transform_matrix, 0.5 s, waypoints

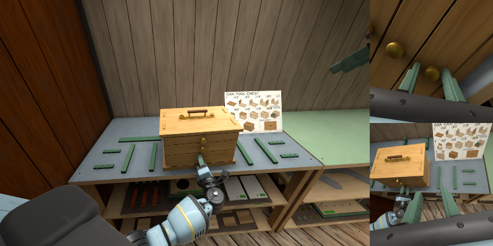R 662 -103 533, 46 51 -72, 75 -67 0, 34. L 621 240 67, 79 61 0, 25 -33 -91, 42. Base. Head 30 31. Camera 124 46 600, 74 44 -51, 51 -86 0
right matrix: 0.481 0.745 0.462 0.662 0.539 -0.667 0.515 -0.103 0.692 0.002 -0.722 0.533; gripper: 0.034
left matrix: 0.561 0.248 0.790 0.621 -0.719 -0.326 0.613 0.240 0.410 -0.912 -0.005 0.067; gripper: 0.042
base: 0.000 0.000 0.000
head: 0.532 0.537

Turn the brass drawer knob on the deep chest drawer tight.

right matrix: 0.481 0.745 0.462 0.662 0.539 -0.667 0.515 -0.104 0.692 0.002 -0.722 0.533
left matrix: 0.054 0.613 0.788 0.622 -0.063 -0.785 0.616 0.240 0.997 -0.083 -0.004 0.066
head: 0.530 0.538
